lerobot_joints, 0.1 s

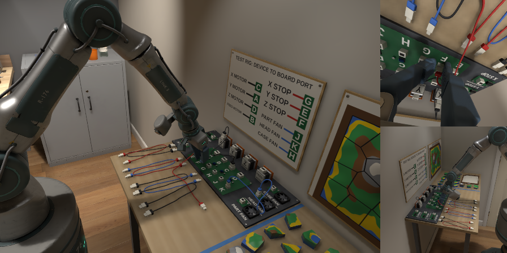R joints -28 34 110 16 16 -21, 556 303 40, 28 24 -93, -57 82 4, 18. Torso joints 159. Base. Camera 431 -500 628, 9 87 -49, 100 -8 5
{"j1.pos": -28.2, "j2.pos": 33.9, "j3.pos": 109.6, "j4.pos": 15.9, "j5.pos": 15.6, "j6.pos": -20.6, "grip.pos": 20, "t1.pos": 159.3, "forward.pos": 0.0, "left.pos": 0.0, "turn_left.pos": 0.0}

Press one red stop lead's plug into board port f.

{"j1.pos": -28.4, "j2.pos": 32.0, "j3.pos": 109.9, "j4.pos": 13.5, "j5.pos": 17.3, "j6.pos": -18.3, "grip.pos": 20, "t1.pos": 159.3, "forward.pos": -0.1, "left.pos": -0.1, "turn_left.pos": 0.0}
